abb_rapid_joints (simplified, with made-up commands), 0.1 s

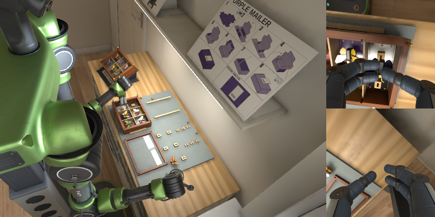R joints 17 -11 124 35 -91 125, 413 -257 965, 1 0 -100, -70 -71 -1, 14, tips 0 -16 146, 12 15 147, -12 15 147. L joints 24 -7 107 -34 -85 -114, 386 416 886, -1 -4 -100, -2 100 -4, 1, tips 0 9 128, 12 -10 131, -12 -10 131. Torso joints 725. Base. Camera 108 -543 1982, 36 56 -75, 90 -42 11
T_ROB_R: MoveAbsJ [17.2,-11.4,123.9,35.1,-90.8,124.7], v10, fine, tool0;
T_ROB_R: g_MoveTo 14.0;
T_ROB_R: Set_thumb [0.0,-16.4,145.9];
T_ROB_R: Set_index [11.5,14.8,146.5];
T_ROB_R: Set_middle [-11.5,14.6,146.6];
T_ROB_L: MoveAbsJ [23.7,-7.0,107.0,-34.5,-84.9,-114.2], v10, fine, tool0;
T_ROB_L: g_MoveTo 1.2;
T_ROB_L: Set_thumb [0.0,8.6,127.9];
T_ROB_L: Set_index [11.5,-9.6,130.8];
T_ROB_L: Set_middle [-11.5,-9.8,130.9];
Set_torso [725.3];
Set_base [0.0,0.0,0.0];

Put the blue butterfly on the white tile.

T_ROB_R: g_MoveTo 13.8;
T_ROB_R: Set_thumb [0.0,-16.3,146.0];
T_ROB_R: Set_index [11.5,14.5,146.5];
T_ROB_R: Set_middle [-11.5,14.0,146.6];
T_ROB_L: MoveAbsJ [23.5,-7.2,106.4,-34.7,-84.1,-113.5], v30, fine, tool0;
T_ROB_L: g_MoveTo 0.0;
T_ROB_L: Set_thumb [0.0,5.0,125.5];
T_ROB_L: Set_index [11.5,-6.3,129.4];
T_ROB_L: Set_middle [-11.5,-7.4,129.9];
Set_base [0.0,-0.2,0.0];
